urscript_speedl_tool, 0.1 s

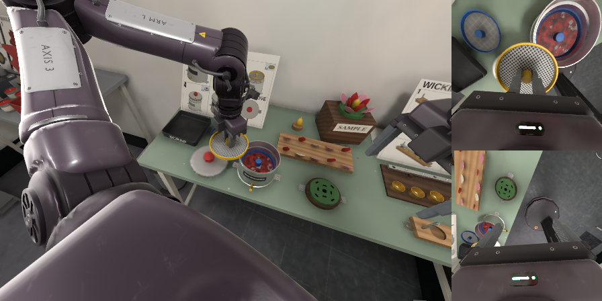R 295 264 146, 0 100 -1, 18 0 -98, 110. L 11 436 376, 1 100 0, 51 -1 -86, 21. Camera 581, 0 79 61, 100 0 0

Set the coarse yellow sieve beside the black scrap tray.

speedl(in_tool([0.000, 0.000, 0.000, 0.00, 0.00, 0.00]), a=5) # right
rq_move(0) # right
speedl(in_tool([-0.172, -0.167, 0.045, 0.00, 0.00, 0.00]), a=5) # left
rq_move(225) # left
